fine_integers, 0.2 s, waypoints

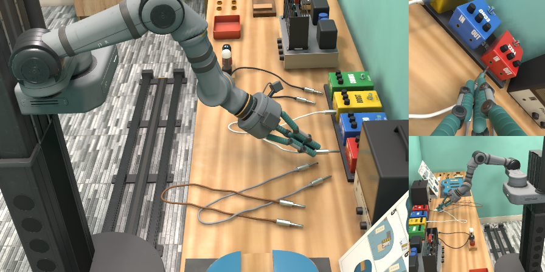R 668 -97 45, 78 0 -62, 62 0 78, 8. Base. Camera 497 -1173 884, -7 80 -59, 100 4 -6
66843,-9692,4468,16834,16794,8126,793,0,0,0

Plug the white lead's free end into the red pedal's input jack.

68087,-9891,4399,16830,16795,8127,19,-2,-36,0
